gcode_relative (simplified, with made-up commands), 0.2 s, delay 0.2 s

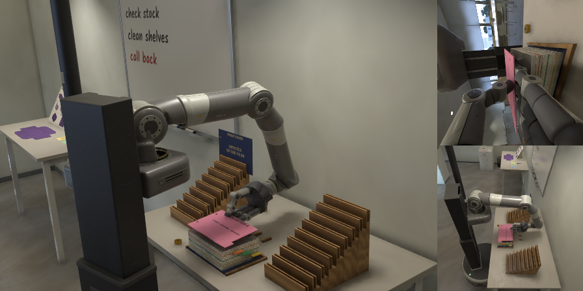R 366 -45 111, -95 21 -23, 20 -15 -97, 0, tips 0 -4 170, 30 13 190, 0 15 190, -30 19 191. Base. Camera -889 -1151 861, 71 64 -28, 66 -75 -6

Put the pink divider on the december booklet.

G91 G1 X-0.3 Y-0.3 Z-0.4
